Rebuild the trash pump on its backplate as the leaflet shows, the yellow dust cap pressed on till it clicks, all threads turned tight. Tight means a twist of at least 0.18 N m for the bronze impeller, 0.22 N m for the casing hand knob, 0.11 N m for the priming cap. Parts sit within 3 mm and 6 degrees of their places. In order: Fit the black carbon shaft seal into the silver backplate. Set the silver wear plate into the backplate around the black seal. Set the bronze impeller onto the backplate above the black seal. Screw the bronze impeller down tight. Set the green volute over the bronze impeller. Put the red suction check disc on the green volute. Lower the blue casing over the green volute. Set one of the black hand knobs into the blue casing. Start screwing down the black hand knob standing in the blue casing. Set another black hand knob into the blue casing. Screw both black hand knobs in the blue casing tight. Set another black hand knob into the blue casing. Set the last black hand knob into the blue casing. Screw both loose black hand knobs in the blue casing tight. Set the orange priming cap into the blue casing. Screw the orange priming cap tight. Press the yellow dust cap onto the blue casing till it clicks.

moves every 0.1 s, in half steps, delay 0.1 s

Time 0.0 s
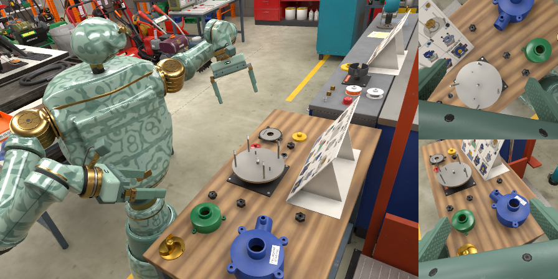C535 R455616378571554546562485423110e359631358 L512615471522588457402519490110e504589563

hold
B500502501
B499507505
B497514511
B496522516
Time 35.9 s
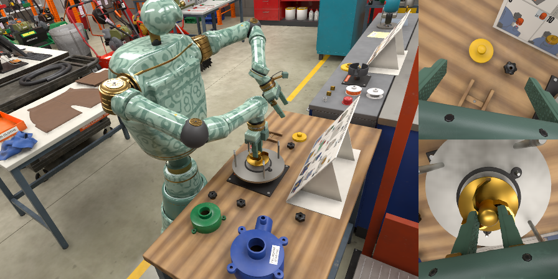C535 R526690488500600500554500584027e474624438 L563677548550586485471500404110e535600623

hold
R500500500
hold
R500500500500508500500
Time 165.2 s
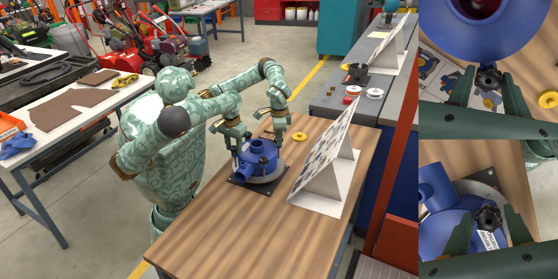C535 R503680486501600500424500564047e464606428 L548682494500600501507499600047e546630566

hold
R499500502500492500500 L499500502500492500500
R499498502500452500500 L499498502500452500500
R499498502502408501500 L499498502500410500500
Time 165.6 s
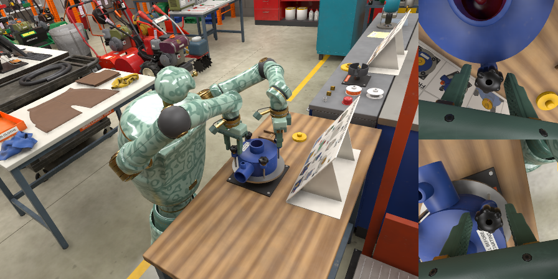C535 R503680486500600500416500554047e464606428 L548682494500600500494500600047e546631567

R499498502502384501500 L499498502500386500500
R500500500500380500500 L501500503500380500500
R500500500500380500500 L500498500500380500500
R499498502500380500500 L497498501500380500500
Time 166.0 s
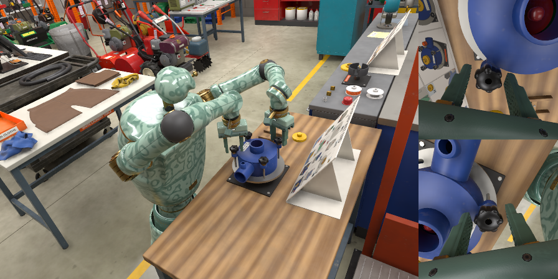C535 R503680486500600500404500472047e466609426 L548682494500600500422500562047e547633567

R500498500500382500500 L497498501500380500500
R499500502500382500500 L497500501500380500500
R499500502502380501500 L500500500500382500500
R497500501502380501500 L498500499500382500500
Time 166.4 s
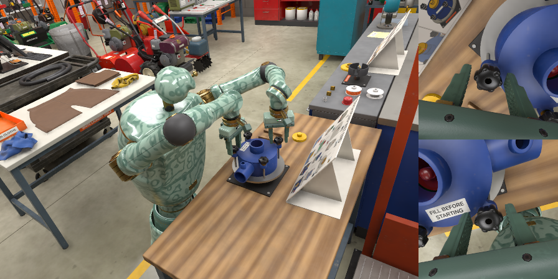C535 R503680486500600500458500409047e467611425 L548682494500600500402500481047e548636566

R500500500502380501500 L498500499500380500500
R500498500501380498500 L497500501500380500500
R499498502501380498500 L499498502500380500500
R497500501500380500500 L498498499500380500500
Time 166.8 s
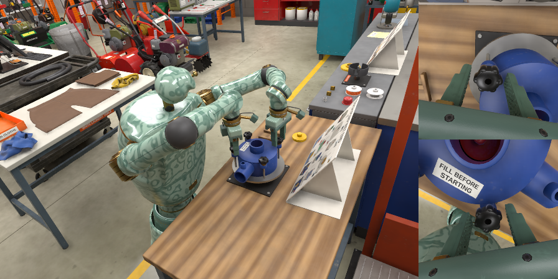C535 R503680486500600500542500409047e468613424 L548682494500600500450500413047e549639566

R497500501500380500500 L498500499500382500500
R497500501502382501500 L498500499502382501500
R497498501502382501500 L500500500502380501500
R500498500500380500500 L500498500500380500500
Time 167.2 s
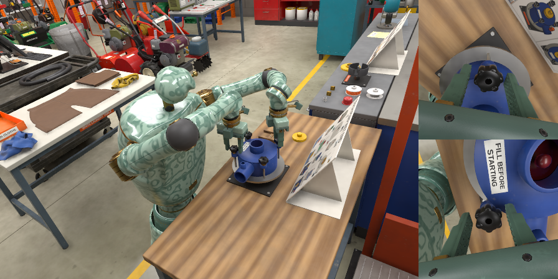C535 R503680486500600500596500472047e469614424 L548682494500600501534501406047e550643565

R500498500500380500500 L500500500500380500500
R497500501500380500500 L500500500500382500500
R497500501502380501500 L498500499500382500500
R498500499502380501500 L498498499500380500500
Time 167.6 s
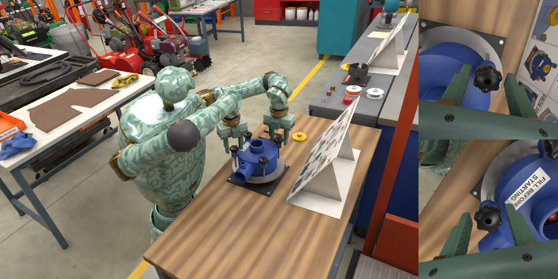C535 R503680487500600500584500555047e469615423 L548682494500600500593500464047e551647564

R500498500500382500500 L500498500500380500500
R498498499500388500500 L500498500500388500500
R498500499500420500500 L499500502500422500500
R498500499500458500460 L499500502500458500460
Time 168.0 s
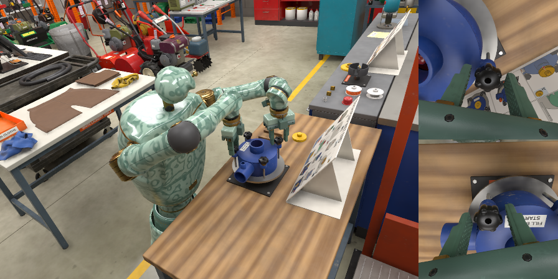C535 R503680486500600500524500597047e469616423 L548682494500600500593500537047e551651562

R499500502500484500460 L500500500500484500460
R499498502500496500461 L498498499500496500460
L500498500500500500490
R498498499500508500500 L500498500500510500490
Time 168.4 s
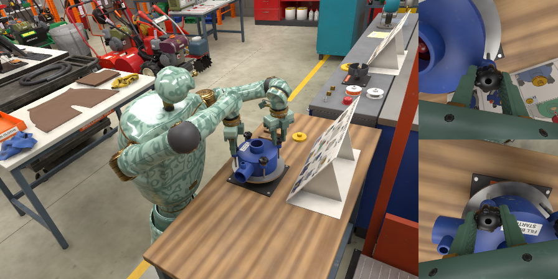C535 R503680486500600500517500599032e469616423 L548682494500600500590500544032e552651562

R500498500500548500500 L500498500500550500490
R499498502500594500500 L500500500500594500500
R499498502498616499500 L500500500500616500500
R500498500500620500500e496490504 L499500502500622500500
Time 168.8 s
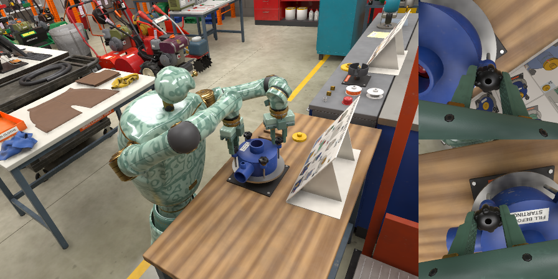C535 R503680486500600500566500575032e469616423 L548682494500600500600500491032e551648563

R500498500498622499500 L499500502500622500500
R500498500497622501500 L499500502500622500500
R500498500498622499500 L499500502500622500500
R500498500497620501500 L499500502500622500500
